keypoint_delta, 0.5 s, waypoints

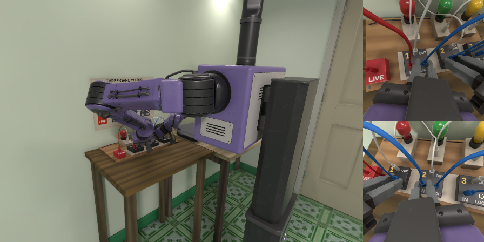R -164 442 1054, -64 70 31, 43 0 90, 18. L -222 442 998, -28 71 64, 91 -1 42, 18. Base. Camera 498, 1 29 96, 100 -3 0

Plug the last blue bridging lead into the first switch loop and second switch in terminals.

R513485494501500500501500500 L505485486500501500500501500
